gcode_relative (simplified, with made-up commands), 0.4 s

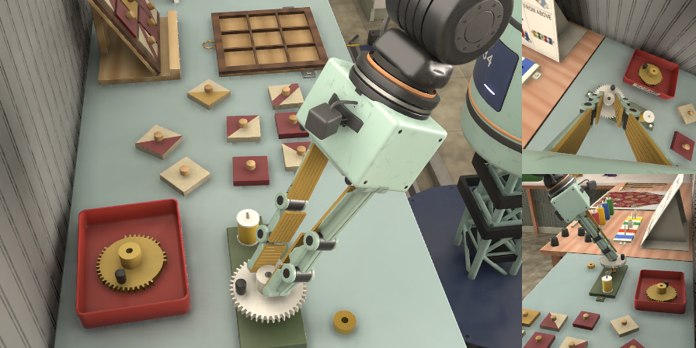R 576 417 89, 48 18 -86, 34 -94 0, 26. Camera 650 848 673, -9 -70 -70, -99 12 1

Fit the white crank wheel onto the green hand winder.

G91 G1 X-0.6 Y0.3 Z-10.0 A0.0 B0.0 C0.0 S19.6
